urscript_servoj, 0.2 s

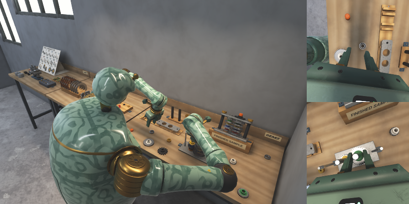R joints 83 26 -79 105 81 -98 -90, 553 -48 947, 48 14 -86, 29 -96 0, 31. L joints 110 42 -109 121 132 -118 39, 396 236 950, -8 34 -94, 98 21 -1, 41. Torso joints 297. Base. Camera -52 -618 1648, 42 76 -49, 87 -49 -2
servoj([1.4439, 0.4473, -1.3851, 1.8268, 1.4056, -1.7159, -1.5656]) # right
rq_move(183) # right
servoj([1.9268, 0.7392, -1.9093, 2.1122, 2.2977, -2.0658, 0.6824]) # left
rq_move(160) # left
set_torso([0.297])
set_base([0.000, 0.000, 0.0000])

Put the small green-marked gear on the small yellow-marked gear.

servoj([1.4853, 0.4827, -1.3823, 1.9128, 1.4727, -1.7746, -1.4953]) # right
set_base([0.000, 0.000, -0.0001])
